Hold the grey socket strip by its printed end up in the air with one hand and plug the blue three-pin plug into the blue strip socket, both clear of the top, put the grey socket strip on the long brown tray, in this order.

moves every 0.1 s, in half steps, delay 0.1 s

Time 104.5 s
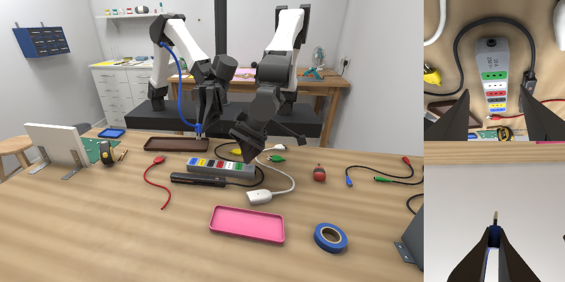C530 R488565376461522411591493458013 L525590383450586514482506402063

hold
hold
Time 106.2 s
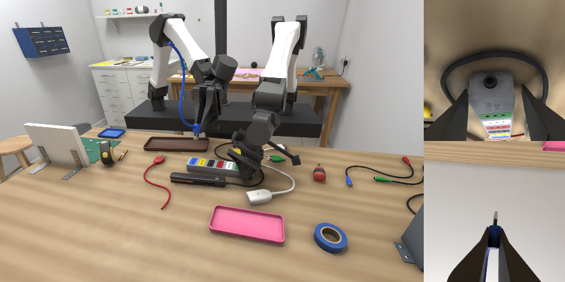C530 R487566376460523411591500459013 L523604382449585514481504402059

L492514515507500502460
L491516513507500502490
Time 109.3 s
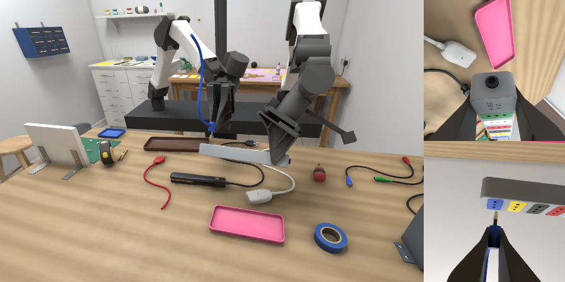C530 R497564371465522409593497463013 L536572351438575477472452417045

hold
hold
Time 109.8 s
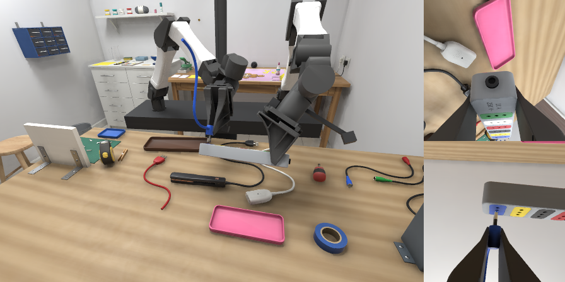C530 R496565370464522409592496462013 L536572351438575477472452417045

R506494498495502489500 L484464486485510506500
R504492501 L483464484483510505500
R502492501495502491500
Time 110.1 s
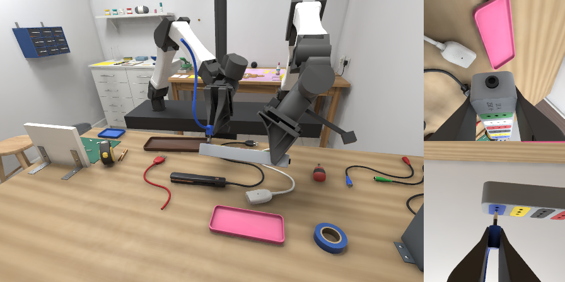C530 R496565370464522409592495462013 L536572351438575477472451417045

hold
hold
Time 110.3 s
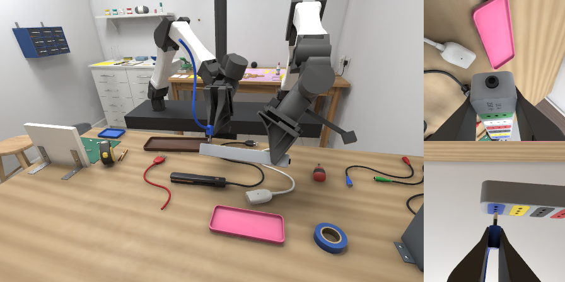C530 R497564370464522409592493462013 L535572351438575477470451418045

hold
hold
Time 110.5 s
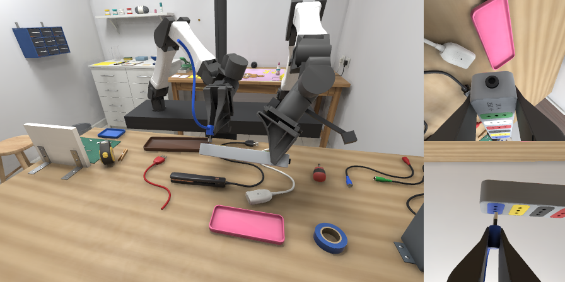C530 R497564370464522409592492462013 L535572351438575477469450419045

R500492500498500501500
R500492500499500504500 L486464487
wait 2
R500492500499500502500
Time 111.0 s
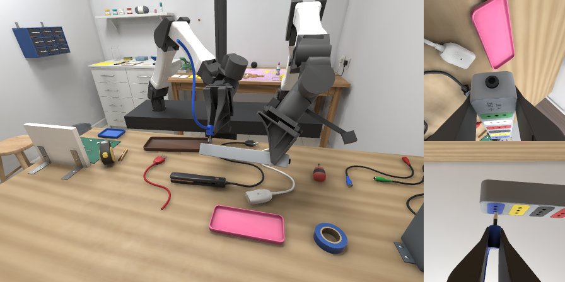C530 R497564370464522409592493462013 L535572351438575477469450419045

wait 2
R502492499 L486464485488506508500
R502492499498500499500
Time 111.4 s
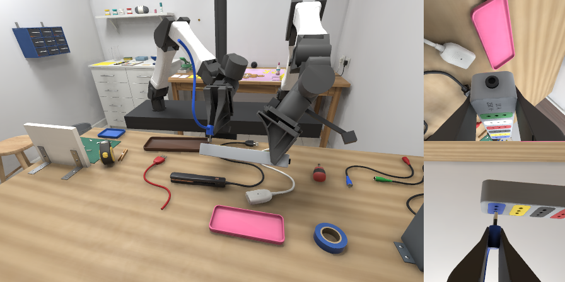C530 R497564370464522409592493462013 L535572351438575477469450419045

hold
R504494499
R504512501500500500500 L484464486489504507500
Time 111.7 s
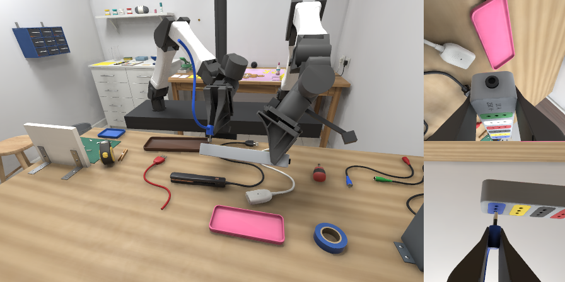C530 R497564370464522409592493462013 L535572351438575477469450419045

R506530500503500503500
R504540501505500505500
R502548499506500507500 L484462488
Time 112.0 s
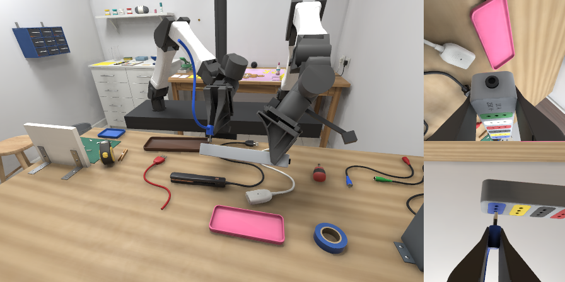C530 R497564370464522409592494462013 L535572351438575477469450419045

R496560501510500508500 L475454492491506513500
R490562503513500509500 L468444496490508517500
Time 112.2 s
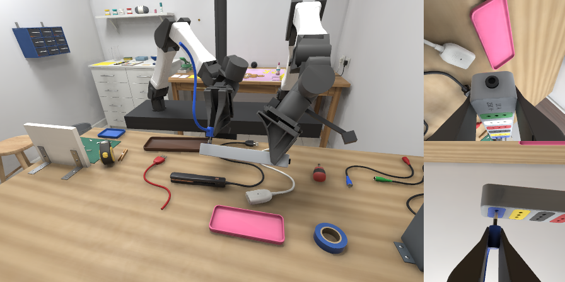C530 R497567370464523409592495462013 L535572351438575477469450419045

R488558503513500509500 L464442497491510519500
R491556505
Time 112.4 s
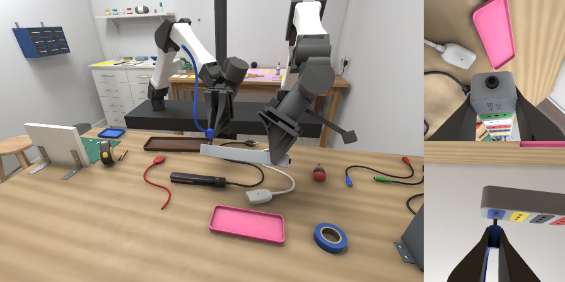C530 R497568370464523410592495462013 L535572351438575478468451419045

hold
hold
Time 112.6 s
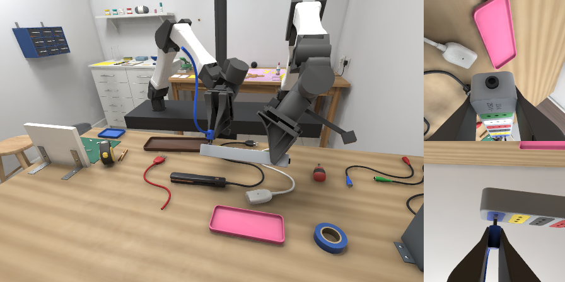C530 R497568370464523410592496462013 L535572351438575478468451419045

hold
R499520502505500503500 L477452490489506513500
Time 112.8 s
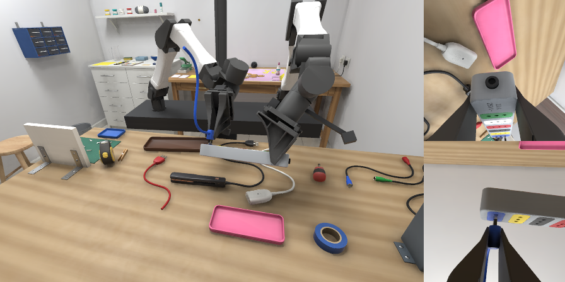C530 R497568370464523410592496462013 L535572351438575478468451419045

R502496499500500500523 L484462486490504509500
R504492499498500499500 L486464485489502507500
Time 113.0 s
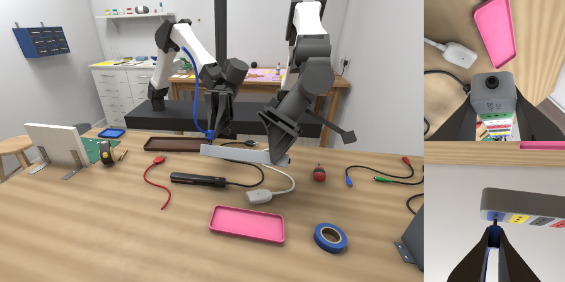C530 R497568370464523410592496462013 L535572351438576478468451419045

R504490499
hold
